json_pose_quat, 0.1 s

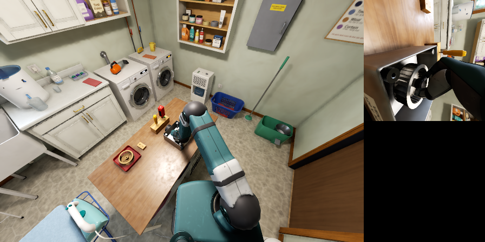R 588 242 77, 57 -29 -77, 34 93 -9, 13, tips 15 26 124, 15 66 126, 7 43 74. Base. Camera 16 178 955, 63 4 -78, 6 -100 0
{"arm": {"position": [0.588, 0.242, 0.077], "rotation": [0.326, 0.149, 0.928, -0.101], "gripper": 0.013, "thumb": [0.015, 0.026, 0.124], "index": [0.015, 0.066, 0.126], "middle": [0.007, 0.043, 0.074]}, "base": [0.000, 0.000, 0.000]}

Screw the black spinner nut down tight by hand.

{"arm": {"position": [0.589, 0.241, 0.076], "rotation": [0.250, 0.214, 0.939, -0.100], "gripper": 0.000, "thumb": [0.016, 0.039, 0.120], "index": [0.017, 0.052, 0.122], "middle": [0.007, 0.043, 0.071]}}
